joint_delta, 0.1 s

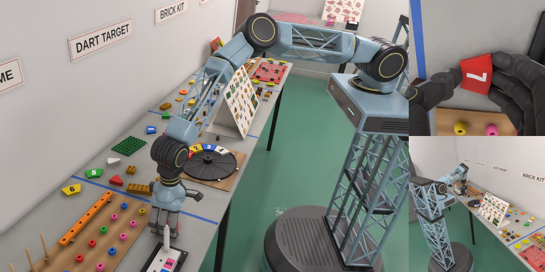R joints -11 77 39 67 -49 53 -18, 777 424 18, -1 1 -100, 27 96 1, 40, tips 0 -32 176, 30 28 177, 0 31 178, -30 29 178. Torso joints 633. Base. Camera 706 1174 826, -2 -85 -53, -100 -1 6

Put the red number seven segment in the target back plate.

R502493502504503503497485t500504499i500500500m500496499r500500500 B500500500
